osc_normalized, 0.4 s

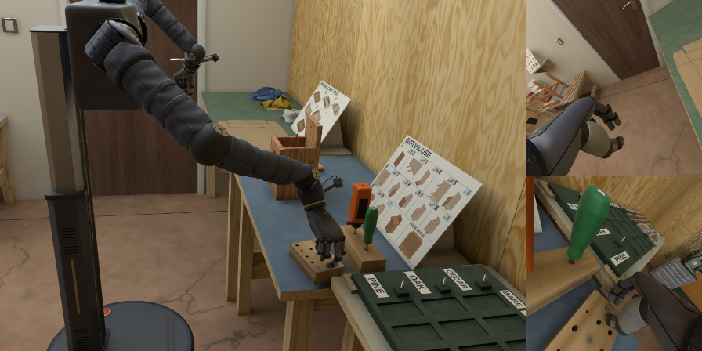R 592 -410 63, 0 0 -100, 37 -93 0, 19, tips 15 30 124, 24 63 125, 6 64 125, -10 40 66, -21 39 60. L 274 601 256, 0 1 -100, 45 -89 0, 17, tips 15 -31 125, 24 -63 125, 6 -63 125, -10 -41 66, -21 -39 60. Base. Camera 184 -1368 723, 20 90 -39, 98 -20 6

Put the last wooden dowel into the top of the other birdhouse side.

[-0.005, 0.002, -0.051, 0.000, 0.000, 0.000, 0.60, 0.000, 0.000, 0.000, 0.000, 0.000, 0.000, 0.000, 0.000, 0.000, 0.000, 0.000, 0.000, 0.000, 0.000, 0.000, 0.000, 0.000, 0.000, 0.000, 0.000, 0.000, 0.64, 0.000, 0.000, 0.000, 0.000, 0.000, 0.000, 0.000, 0.000, 0.000, 0.000, 0.000, 0.000, 0.000, 0.000, 0.000, 0.000, 0.000, 0.000]
